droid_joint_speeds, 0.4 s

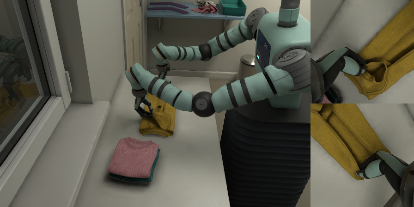R joints 51 24 -31 85 110 -149 105, 460 -124 830, -70 -1 -71, 71 0 -70, 0, tips 12 32 105, 16 42 105, 3 39 106. L joints 65 12 -23 55 90 -139 84, 538 90 842, -71 0 -70, -70 0 71, 0, tips 13 -37 102, 18 -47 104, 3 -46 103. Torso joints 231. Base. Camera 450 1002 1542, 6 -81 -58, -100 -8 1

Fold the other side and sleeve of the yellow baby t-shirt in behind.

[0.01, 0.01, -0.03, -0.02, -0.04, 0.08, -0.06, 1.00, -0.005, -0.054, 0.016, 0.003, 0.050, 0.013, -0.001, 0.043, 0.008, 0.05, 0.02, -0.10, -0.11, -0.03, 0.18, -0.12, 0.93, -0.004, 0.042, 0.013, 0.001, -0.030, 0.009, 0.000, -0.016, 0.003, -0.001, 0.000, 0.000, 0.000]
